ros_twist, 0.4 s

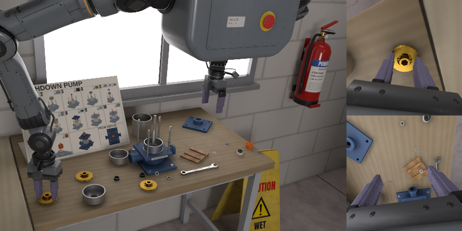R 362 -273 986, 0 -1 -100, -100 0 0, 94. L 260 426 804, 0 0 -100, 56 83 0, 40. Base. Camera -747 577 1570, 78 -47 -42, -48 -87 9

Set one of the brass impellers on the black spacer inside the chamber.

right_twist: {linear: {x: 0.000, y: 0.000, z: 0.000}, angular: {x: 0.00, y: 0.00, z: 0.00}}
right_gripper: {position: 0.094}
left_twist: {linear: {x: 0.000, y: 0.001, z: -0.002}, angular: {x: 0.00, y: 0.00, z: 0.00}}
left_gripper: {position: 0.012}
cmd_vel: {linear: {x: 0.000, y: 0.000}, angular: {z: 0.000}}
